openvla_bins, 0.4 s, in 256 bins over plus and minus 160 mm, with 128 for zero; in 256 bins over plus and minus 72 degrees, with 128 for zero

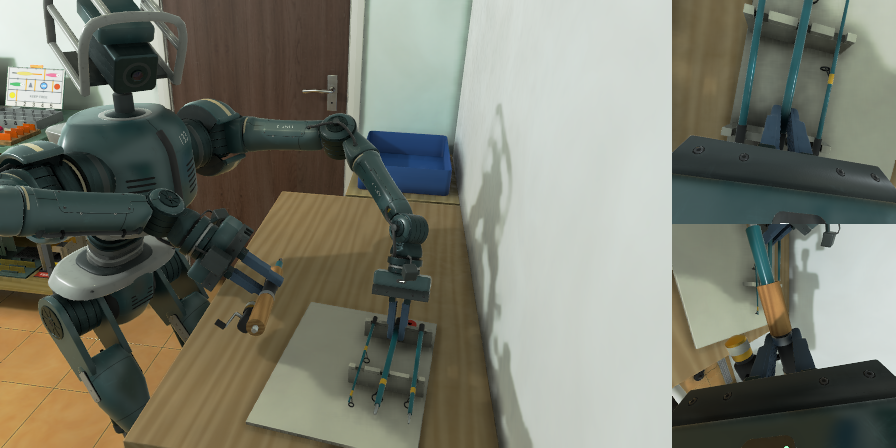R -106 101 853, 81 57 15, 59 -77 -24, 21. L 120 218 1046, -12 99 2, -97 -12 23, 10. Base. Camera 699, 3 -90 -44

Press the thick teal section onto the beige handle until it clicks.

128 128 128 128 128 128 0 129 102 115 128 128 128 0 128 128 128
